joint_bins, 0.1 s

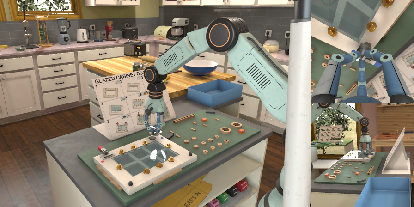R joints -7 35 84 -1 53 8, 554 66 80, 0 0 -100, 100 -1 0, 12, tips 0 -12 145, 13 6 146, -14 7 146. Torso joints 274. Base. Camera -227 728 586, 71 -60 -35, -64 -77 0

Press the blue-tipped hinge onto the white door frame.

127 130 126 128 129 129 0 128 128 128 128 129 128 128 128 128 128 128 128 128
